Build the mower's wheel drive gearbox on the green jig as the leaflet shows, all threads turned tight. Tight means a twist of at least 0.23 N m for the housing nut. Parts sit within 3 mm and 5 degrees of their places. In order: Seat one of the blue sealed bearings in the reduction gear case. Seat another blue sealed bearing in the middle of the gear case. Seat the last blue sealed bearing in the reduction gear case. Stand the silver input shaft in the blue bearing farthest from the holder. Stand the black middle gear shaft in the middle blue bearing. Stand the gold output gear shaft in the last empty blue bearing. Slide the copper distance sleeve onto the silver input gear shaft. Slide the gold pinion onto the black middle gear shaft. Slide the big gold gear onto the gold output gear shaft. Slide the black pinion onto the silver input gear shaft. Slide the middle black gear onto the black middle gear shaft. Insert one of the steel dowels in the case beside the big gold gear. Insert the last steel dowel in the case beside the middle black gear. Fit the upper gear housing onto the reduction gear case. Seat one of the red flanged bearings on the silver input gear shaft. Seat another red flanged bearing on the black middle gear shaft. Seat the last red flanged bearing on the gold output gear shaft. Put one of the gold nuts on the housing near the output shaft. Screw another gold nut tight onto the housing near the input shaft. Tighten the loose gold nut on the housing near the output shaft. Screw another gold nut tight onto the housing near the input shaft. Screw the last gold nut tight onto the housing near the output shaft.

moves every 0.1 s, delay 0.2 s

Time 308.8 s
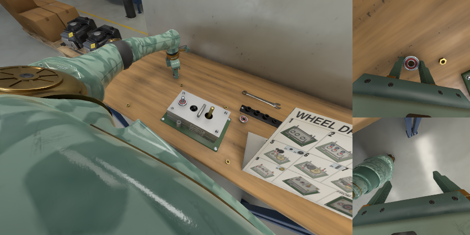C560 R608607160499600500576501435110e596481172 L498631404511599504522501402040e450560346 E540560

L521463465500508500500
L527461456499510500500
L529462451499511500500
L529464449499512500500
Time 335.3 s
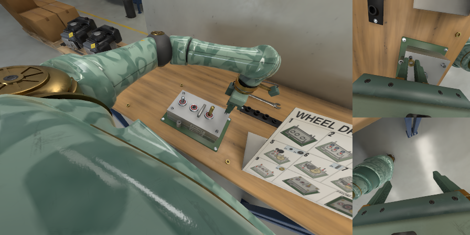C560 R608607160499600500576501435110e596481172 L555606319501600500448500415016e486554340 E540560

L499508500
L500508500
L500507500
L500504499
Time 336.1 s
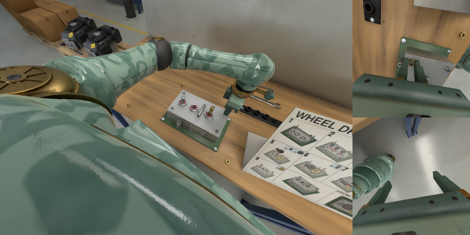C560 R608607160499600500576501435110e596481172 L555611320500600500448500415016e486557340 E540560

hold
hold
L500499500
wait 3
L500501500
L500503500
L500503500
hold
hold
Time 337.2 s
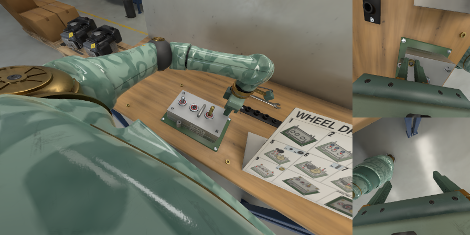C560 R608607160500600500576501435110e596481172 L555612320500600500448500415016e486557340 E540560

L501500500500500500511
hold
hold
hold
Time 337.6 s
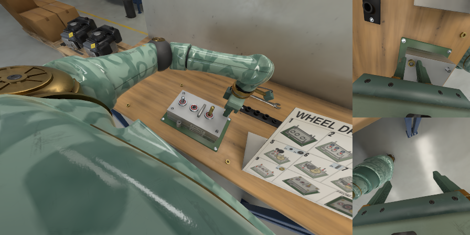C560 R608607160500600500576501435110e596481172 L555612320500600500448500415027e486558339 E540560

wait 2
L499494500
L498488501
L491482511501496500500
L483480523500491500500
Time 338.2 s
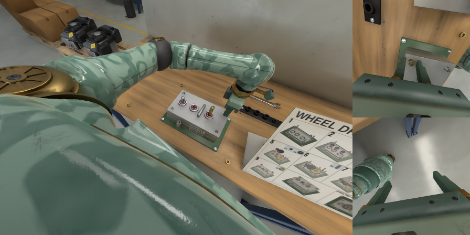C560 R608607160499600500576501435110e596481172 L555610320500600500448500415027e486556340 E540560

L473483537500485500500
L465488546500482501508
L462494551500479501500
L462499552500476500500
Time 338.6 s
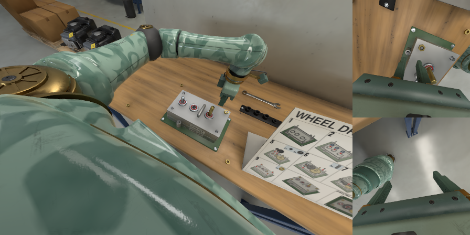C560 R608607160499600500576501435110e596481172 L547604331501600500462500408027e478551344 E540560

L462506551500474500500
L462513550500474500500
L463521549500474500500
L465526548500475500500
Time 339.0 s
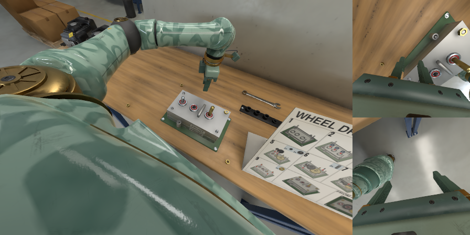C560 R608607160499600500576501435110e596481172 L531604352501600500495500400035e461549349 E540560

L466531546500477501500
L468532543501479500500
L473529536501483500500
L478526529501487500500
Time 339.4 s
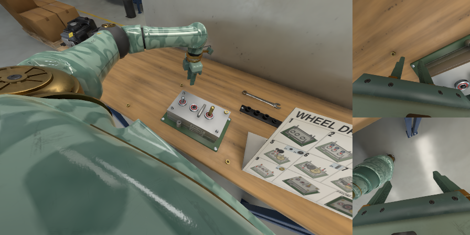C560 R608607160499600500576501435110e596481172 L516616372500600499530499405035e450552348 E540560

L487520518500492500500
L494515509500496500500
L499507503501498500500
hold
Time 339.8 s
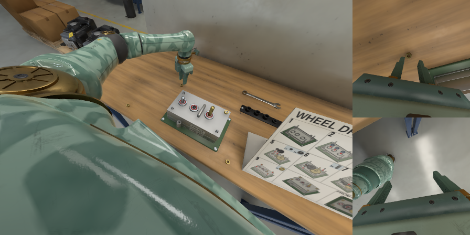C560 R608607160500600500576501435110e596481172 L508626383500600500546500411035e448557347 E540560

hold
L500500499
hold
hold
L499503501500502500500
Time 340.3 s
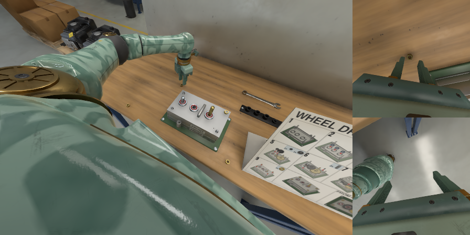C560 R608607160500600500576501435110e596481172 L508627384500600501547501412035e448557347 E540560

L499508502500505499500
L499514502500507499500
L499517502500508499500
L499516501500506500500
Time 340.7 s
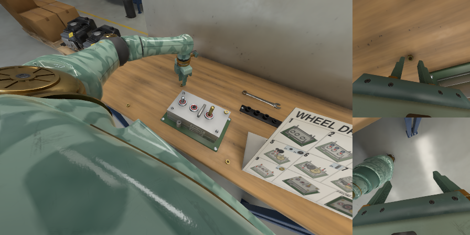C560 R608607160500600500576501435110e596481172 L508630384501600501541500409035e448559347 E540560

L499511500
L500505499500500500500
hold
hold
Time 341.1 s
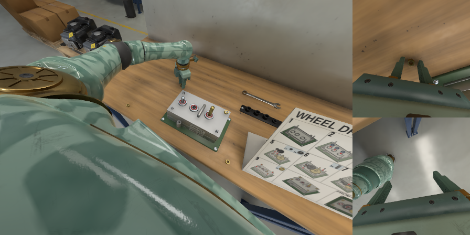C560 R608607160499600500576501435110e596481172 L507635384501600500536500407035e449561346 E540560

L500500500500500500465
hold
hold
hold
